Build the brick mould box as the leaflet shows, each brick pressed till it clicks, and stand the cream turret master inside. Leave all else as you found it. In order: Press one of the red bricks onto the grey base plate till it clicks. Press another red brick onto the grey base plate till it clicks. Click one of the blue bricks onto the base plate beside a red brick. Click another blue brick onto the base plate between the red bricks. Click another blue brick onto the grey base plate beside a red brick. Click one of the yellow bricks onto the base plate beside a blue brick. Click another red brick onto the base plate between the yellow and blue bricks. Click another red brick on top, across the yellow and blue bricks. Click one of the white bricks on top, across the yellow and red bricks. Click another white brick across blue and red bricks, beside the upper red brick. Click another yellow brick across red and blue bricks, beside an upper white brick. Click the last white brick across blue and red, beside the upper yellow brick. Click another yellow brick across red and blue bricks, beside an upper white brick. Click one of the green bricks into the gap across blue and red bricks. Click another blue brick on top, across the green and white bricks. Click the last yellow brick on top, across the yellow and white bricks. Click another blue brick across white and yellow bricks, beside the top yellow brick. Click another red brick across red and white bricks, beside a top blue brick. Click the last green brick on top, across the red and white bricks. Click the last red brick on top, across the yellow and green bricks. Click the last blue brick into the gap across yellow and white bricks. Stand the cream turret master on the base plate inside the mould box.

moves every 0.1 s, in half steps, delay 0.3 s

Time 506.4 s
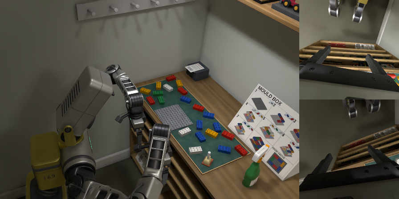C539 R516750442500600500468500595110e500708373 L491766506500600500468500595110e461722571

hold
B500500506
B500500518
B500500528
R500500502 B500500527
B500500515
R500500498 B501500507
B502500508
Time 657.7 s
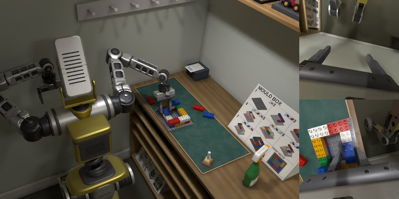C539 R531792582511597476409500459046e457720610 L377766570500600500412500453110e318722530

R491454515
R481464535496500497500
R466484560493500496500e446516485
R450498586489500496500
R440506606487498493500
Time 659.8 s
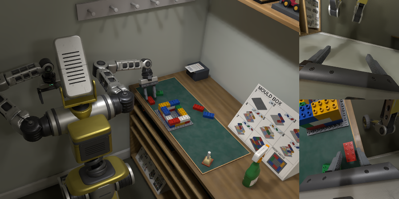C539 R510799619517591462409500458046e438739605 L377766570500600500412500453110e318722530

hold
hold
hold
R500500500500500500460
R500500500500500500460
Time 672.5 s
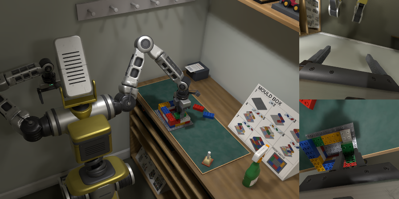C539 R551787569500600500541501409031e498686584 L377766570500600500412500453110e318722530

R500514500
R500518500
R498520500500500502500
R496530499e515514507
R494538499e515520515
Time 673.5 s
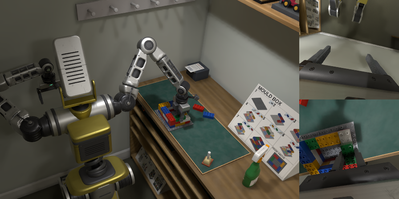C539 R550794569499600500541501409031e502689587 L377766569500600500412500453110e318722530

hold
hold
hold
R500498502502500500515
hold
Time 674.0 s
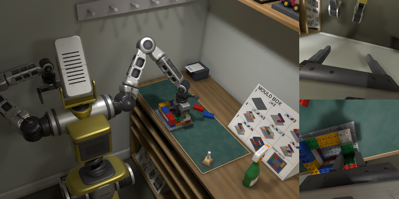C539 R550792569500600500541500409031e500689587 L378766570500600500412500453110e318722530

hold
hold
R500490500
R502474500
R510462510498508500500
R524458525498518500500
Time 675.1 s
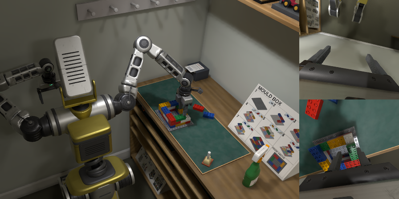C539 R557782576500600500524500403046e497693593 L377766569500600500412500453110e318722530

R579548587502564500500
R564558568502550498500
R542548545502534498500
R522530525500518498500
R508514510
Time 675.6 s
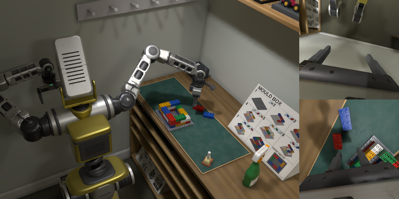C539 R578789600499600500466499406046e512713600 L378766570500600500412500453110e318722530

hold
R500500498502500500500
hold
hold
R490486490500500500460
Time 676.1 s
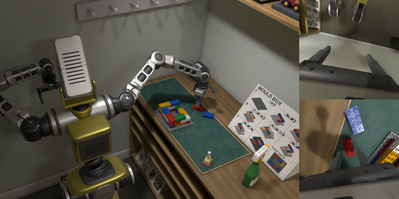C539 R583795604500600500455500411046e514717600 L377766570500600500412500453110e318722530

R474470475500500500460
R453448448500500500461
R433436426
R414444408e428430492
R406464398
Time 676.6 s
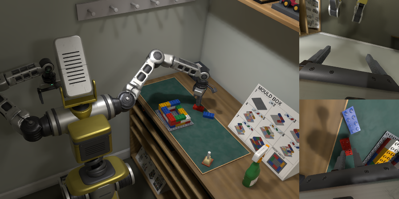C539 R579791600500600500455500411000e509711601 L378766570500600500412500453110e318722530

R410484400
R421498413
R443510438
R465514460
R484512480
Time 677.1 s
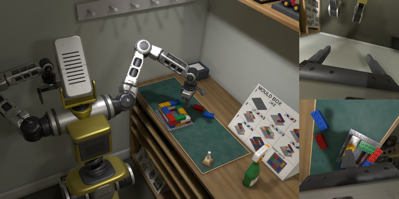C539 R557780576500600501455501411000e493697598 L377766570500600500412500453110e318722530

hold
hold
hold
R502512500
R504524499
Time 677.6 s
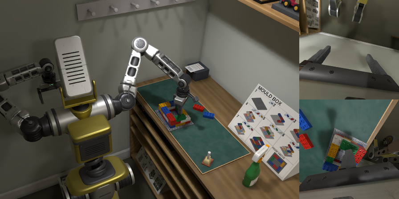C539 R550782569500600500455500411000e492695597 L377766570500600500412500453110e318722530

R502526498
R500522500
R498518500
R498518500
R496530497500502502500
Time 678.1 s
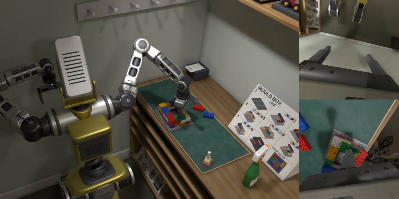C539 R551787569500600500455500411000e495697597 L377766570500600500412500453110e318722530

R495542497499502504500
R495544497
R495540497
R496526497
R500510498500500502500
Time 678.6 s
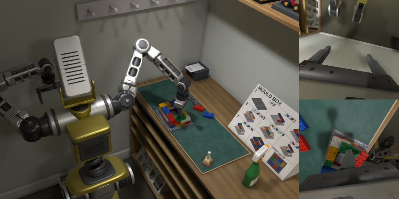C539 R551788569500600501455501411000e496697598 L377766569500600500412500453110e318722530

R500496500500500500500
R502482500
R502470500
R500470500
R500482500
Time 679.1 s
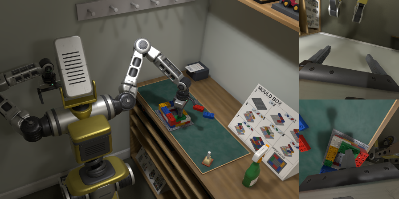C539 R551786569500600500455500411000e494697597 L378766570500600500412500453110e318722530

hold
hold
hold
R510494512500500500540
R523486527500500500540
R547488552498500500537
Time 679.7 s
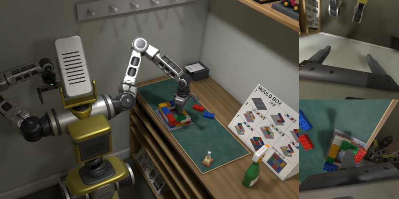C539 R551782569500600500455500411000e493696597 L377766570500600500412500453110e318722530

R567500574
R583516594
R592532602
R589552597
R579564587
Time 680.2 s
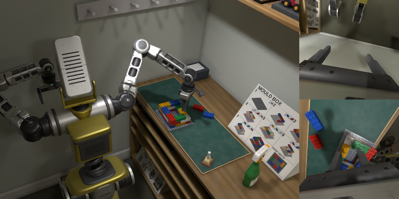C539 R562781581500600499455499411046e499702600 L377766570500600500412500453110e318722530

R557554564
R535534540502500498500
R515516517
R505506505
hold
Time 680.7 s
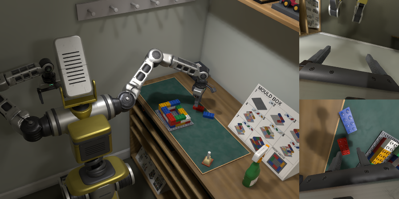C539 R581794603499600499455499411046e514717601 L378766570500600500412500453110e318722530

hold
R502514500
R502528500
R502534500
R500530500
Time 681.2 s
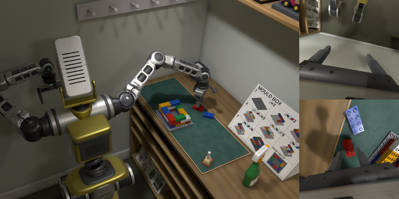C539 R583795604500600500455500411046e515718600 L377766570500600500412500453110e318722530

R500522500
R500514500
R500506500
hold
hold
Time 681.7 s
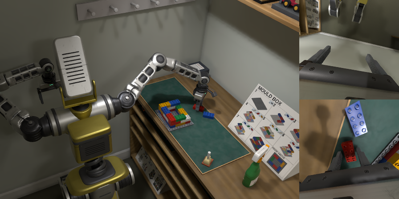C539 R583802604500600500455500411046e516721600 L377766570500600500412500453110e318722530

R500500500500500500460
R500500500500500500460
R500500500500500500460
R500500500500500500490
R500494500500500500490
R500484500500500500490
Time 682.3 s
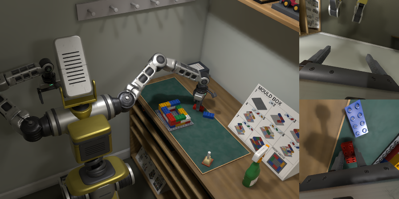C539 R583803604500600500455500411031e516721600 L377766570500600500412500453110e318722530

R498466500
R496444497500502500500e487468495
R485430493500510500500e474460499
R464426485500522500500
R440436474500540500500
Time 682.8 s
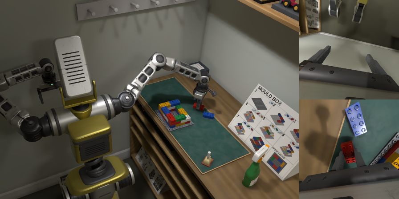C539 R583798604500600500455500411031e515717600 L377766570500600500412500453110e318722530

R413454464500556500500
R402476458500564502500
R406496461500562502500
R427510467500550502500
R451518478498532502500
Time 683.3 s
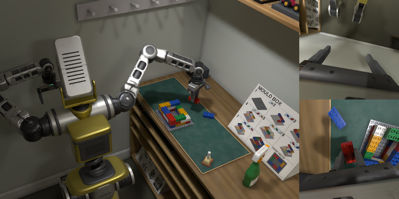C539 R568782598501600501427501431031e496707604 L377766570500600500412500453110e318722530

R474516489498518502500
R489508496
hold
hold
hold
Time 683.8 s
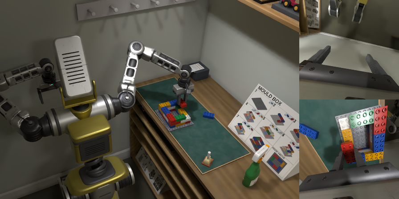C539 R554784592500600500409500459031e486707606 L377766570500600500412500453110e318722530

R500508498
R502516498
R502518498
R500516500
R498516502
R500516502
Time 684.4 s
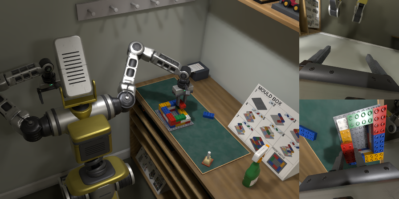C539 R554786591500600500409500459031e487708607 L377766570500600500412500453110e318722530

R500516500
R500514500
R500516498
R498520498
R496532497498500502500
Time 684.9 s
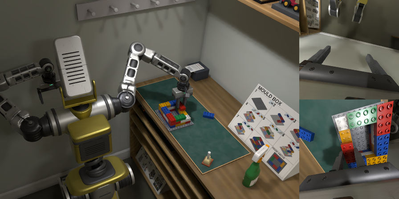C539 R553791592500600500409500459031e488709607 L377766570500600500412500453110e318722530

R497540495
R497536495499502504500
R496528497503500505500
R498504500
R500490500500500500500
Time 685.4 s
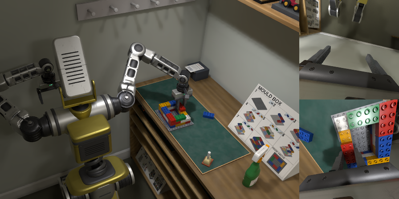C539 R553793591501600499409500459032e489710608 L377766569500600500412500453110e318722530

R500486502
hold
hold
hold
R500498498500500500515
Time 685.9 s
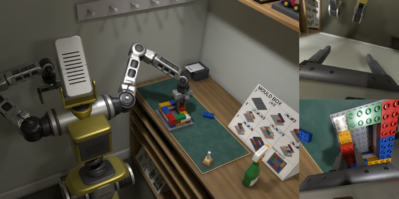C539 R553792592500600500409500459031e488709607 L377766570500600500412500453110e318722530

hold
hold
hold
hold
hold
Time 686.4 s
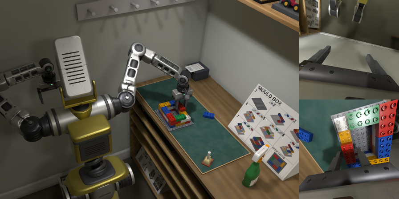C539 R553792591500600501409500459046e489709607 L377766570500600500412500453110e318722530

R500494500
R500482500
R502468500500498500500
R506458499500494500500
R527462499500484500500
R554478496500468500500
R587500493500448500500
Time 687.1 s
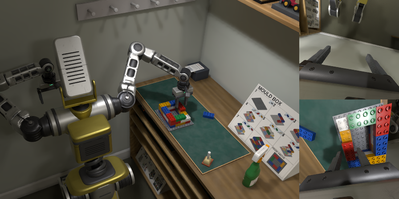C539 R554786591500600500410501457046e487707606 L377766570500600500412500453110e318722530

R614514492500428500500e611510465
R624530492498422500500e621524457
R620550491500426500500
R597552493500440498500
R564542496500460498500
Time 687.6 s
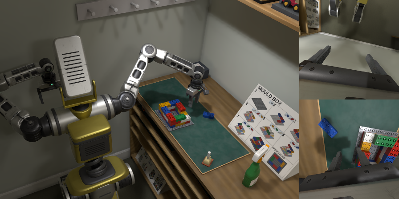C539 R578786590499600500442500419046e510709599 L377766570500600500412500453110e318722530

R535522499500478498500
R514510501
hold
R500500500500500498500
hold
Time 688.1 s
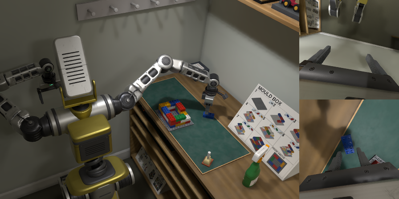C539 R593795589499600500472500404046e525718592 L377766570500600500412500453110e318722530

hold
R500514500
R500528500
R500534500
R500530500
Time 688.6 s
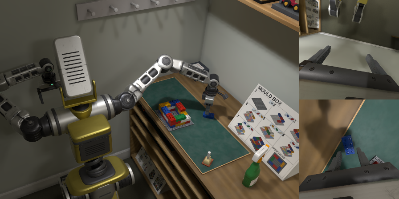C539 R593796589500600500472500404046e525718593 L377766570500600500412500453110e318722530

R500522500
R500514500
hold
hold
hold
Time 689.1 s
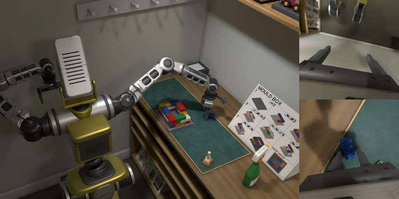C539 R593803589500600500472500404046e526721592 L377766570500600500412500453110e318722530

R500500500500500500460
R500500500500500500460
R500500500500500500460
R500500500500500500490
R500490500500500500490
R500472500500500500490
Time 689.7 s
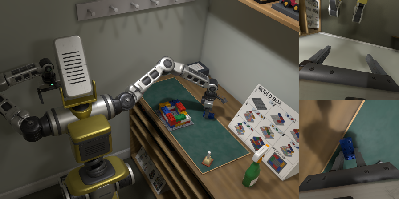C539 R593803589500600500472500404031e526721592 L377766570500600500412500453110e318722530

R496446499500502500500
R490420498500506500500
R475414493500516500500
R452426486500534502500
R426452481500554502500
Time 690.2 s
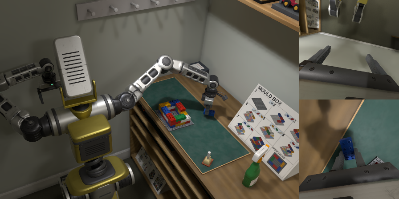C539 R592792589501600500470500405031e523716593 L378766570500600500412500453110e318722530

R401478476500570500500
R393496473500576500500
R397504473500574502500
R419512478500560502500
R446520485500540502500
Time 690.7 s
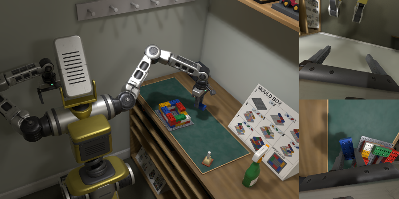C539 R572781583501600500427501431031e504707601 L377766570500600500412500453110e318722530

R471520492500520502500
R488512498500508502500
hold
R500500500
hold
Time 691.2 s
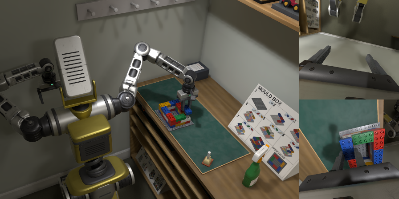C539 R559784580500600500409500459031e495707605 L377766570500600500412500453110e318722530

R502504500
R502510500
R502516500
R500516500
R500516500
R498516500
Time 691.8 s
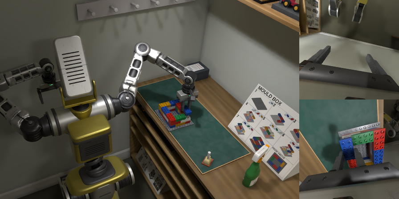C539 R559786580500600500409500459031e496708605 L377766570500600500412500453110e318722530

R498516500
R500514500
R500516500
R498520500
R498524500502500502500
